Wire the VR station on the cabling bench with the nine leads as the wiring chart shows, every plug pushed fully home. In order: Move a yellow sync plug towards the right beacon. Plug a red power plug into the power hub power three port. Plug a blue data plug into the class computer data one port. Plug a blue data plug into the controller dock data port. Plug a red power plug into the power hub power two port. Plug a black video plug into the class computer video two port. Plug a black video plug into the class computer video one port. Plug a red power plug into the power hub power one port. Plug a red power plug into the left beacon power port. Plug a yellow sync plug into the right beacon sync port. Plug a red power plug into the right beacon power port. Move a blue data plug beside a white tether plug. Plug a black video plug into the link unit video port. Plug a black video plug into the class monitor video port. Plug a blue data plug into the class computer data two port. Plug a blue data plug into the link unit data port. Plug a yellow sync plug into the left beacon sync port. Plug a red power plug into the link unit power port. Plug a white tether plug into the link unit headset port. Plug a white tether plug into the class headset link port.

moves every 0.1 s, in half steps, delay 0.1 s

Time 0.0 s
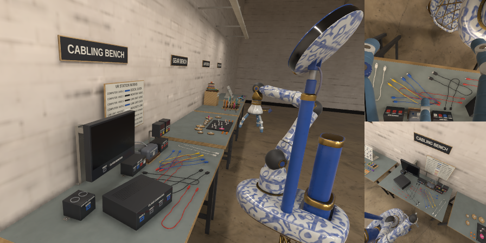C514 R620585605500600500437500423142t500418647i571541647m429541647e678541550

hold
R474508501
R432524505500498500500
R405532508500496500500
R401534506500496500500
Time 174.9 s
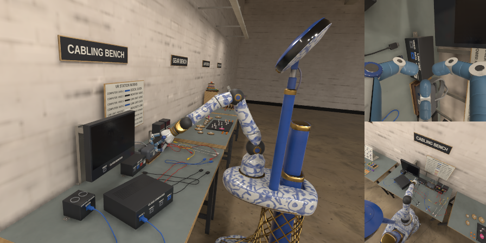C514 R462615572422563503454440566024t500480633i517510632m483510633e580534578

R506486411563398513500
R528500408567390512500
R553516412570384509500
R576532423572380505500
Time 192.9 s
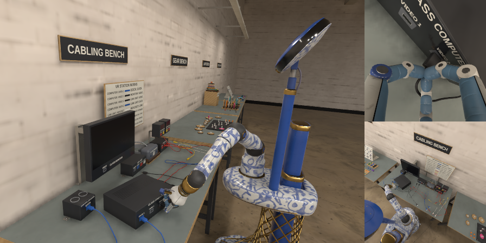C514 R491659489451579536529476593000t500492634i505503631m493506634e571570518

hold
R499500501t500520481i478487475m525483470
R497498503t500503492i494496491m509493487
Rt500482500i516509502m486506499
R503494500t500478501i524514504m478511501
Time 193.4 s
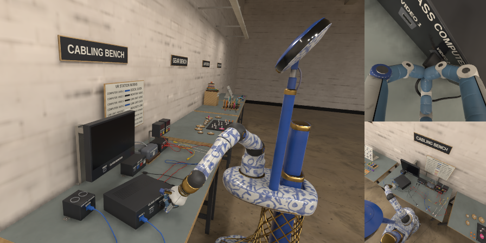C514 R491659489451579536529476593000t500491633i505502631m493506634e571570518

R515476489t500477504i523515506m475513503
R526456487499498499500t500488502m486508502
R529442511495492491500i505503501m495503501
R523440547491486484500t500499500
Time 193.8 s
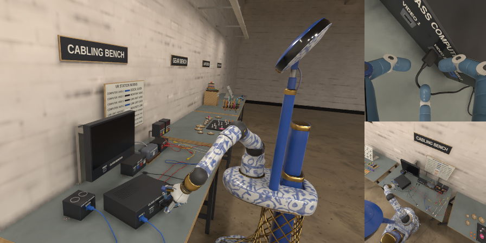C514 R494654488451580535528476593050t500467635i528516635m471517634e573567519

R511452581487484479500e508414584
R500464602487482477500e502424595
R496470609489482475500e494440602
R496472609489482475500e487454611
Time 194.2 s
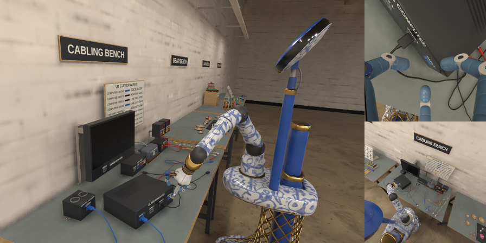C514 R497643505460589521511482598052t500466635i529517635m470517635e575546542

R496474609489482475500e482466618
R494474610490482474500e481478617
R494472610491482475500e483488612
R494476607493482474500e483500607
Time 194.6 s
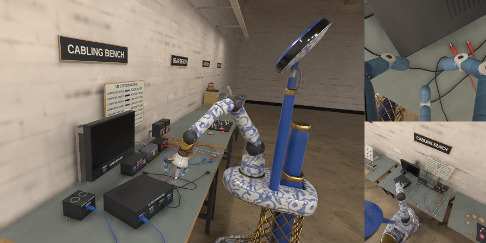C514 R496638526473596511496488599052t500466635i529517635m470517635e572541561

R495490596494484476500e478512592
R495506575494486478500e473520578
R495522542495490486500e470526554
R498530515498496491500e474524531
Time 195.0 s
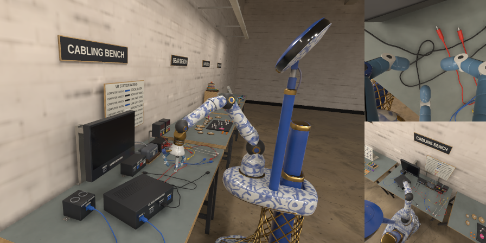C514 R496636546488599504482494598052t500466635i529517635m470517635e568542581

R501522501e484516515
R500508500
hold
hold
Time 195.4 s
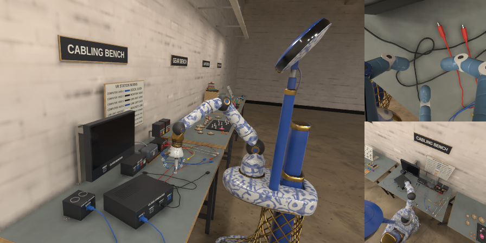C514 R495640547492600503480496598052t500466635i529517635m470517635e564546585

R486504518503498506500t500504498i498499498m503498498
R471510537504494513500t500509498i493496498m508495498
R456514553505492517500t500512498i490494498m510494498
R446516562507492520500m509495499
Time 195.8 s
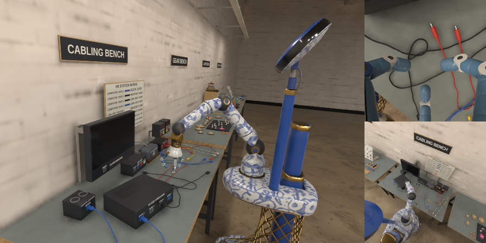C514 R492641551487599504479493597045t500470633i527515634m473515634e564546586

R443518568506492522500t500504500
R444518566504492523500t500504499i498499498m502499498
R444516569506492524500t500509496i491495494m508495494
R444516569506492524500t500499500i499500500m501499500
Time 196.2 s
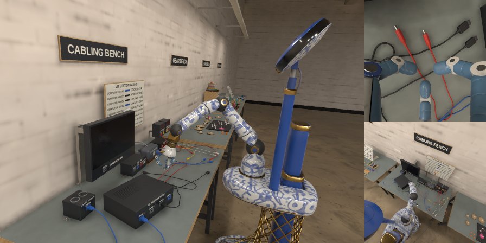C514 R479645566472596507474486596027t500479632i519511632m482511632e563548591

R444520569506492524500t500503498i491495496m509495496
R444524566506492524500t500497502i503502503m498502503e488514511
R450530555504494523500
R460534542503494519500
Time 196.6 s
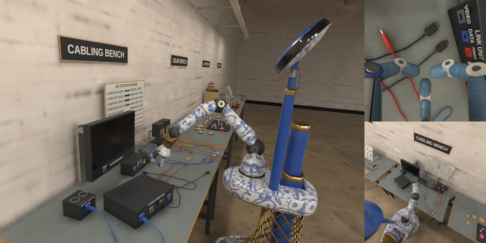C514 R466650580456589508472477593015t500483631i513507629m488507629e561551595

R475532526502494514500t500499501
R487528509
R494516500501500504500
hold
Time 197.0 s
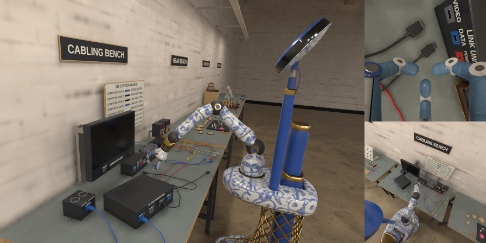C514 R460657586447585508471473592023t500480632i517510632m484510632e557555596

Rm499500500
hold
R497502500
R487510501
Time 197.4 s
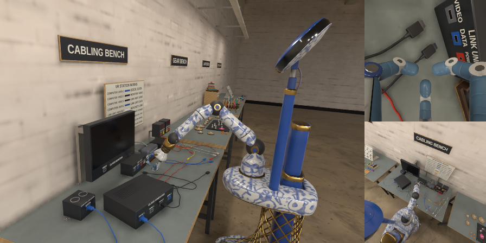C514 R459657586446584508471473592024t500480633i517510632m483510632e556555595

R474520501
R467528502
R469530501
R480528502499502501500
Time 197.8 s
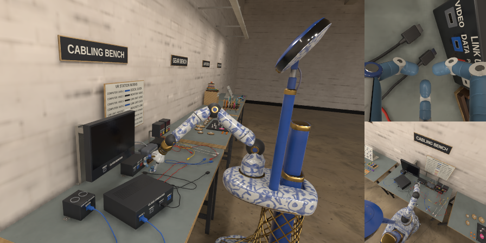C514 R454662587447584508471473592024t500480633i517510632m483510632e553561595

R493524501
R499518499501500501500
R501514499
R501514501
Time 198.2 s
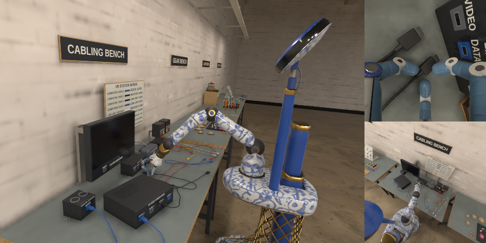C514 R452667586446584508472473592024t500480633i517510632m483510632e549565594

R500510500
R499512501
hold
R500510503t500498501
